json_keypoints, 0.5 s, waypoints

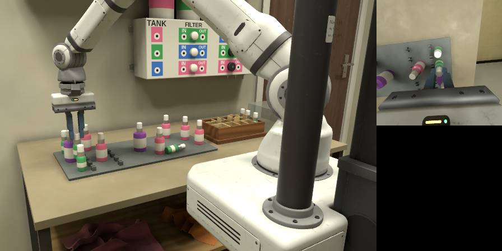R 560 340 107, 0 -1 -100, 1 100 -1, 17. Base. Camera -368 515 382, 83 -50 -26, -51 -86 2
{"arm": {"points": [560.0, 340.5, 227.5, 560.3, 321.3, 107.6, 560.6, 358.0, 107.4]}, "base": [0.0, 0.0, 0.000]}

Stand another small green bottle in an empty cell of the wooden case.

{"arm": {"points": [569.3, 276.9, 307.5, 569.3, 265.9, 187.6, 569.4, 286.6, 187.4]}, "base": [-0.1, 0.0, 0.000]}
